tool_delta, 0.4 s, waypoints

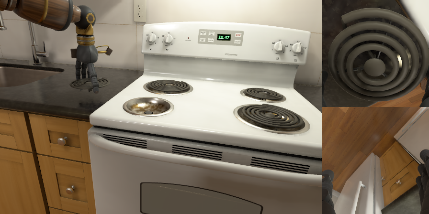R 504 93 145, 0 100 0, -53 0 85, 126, tips 0 -75 145, 23 74 147, 0 74 147, -23 74 147. L -264 239 796, -2 100 3, 53 4 -85, 126, tips 0 85 139, 23 -83 141, 0 -85 140, -23 -82 141. Camera 294, 1 38 93, 100 -3 0

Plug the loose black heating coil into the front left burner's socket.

R500500500 L550564497500500500500t500485507i500508504m500512506r500508503
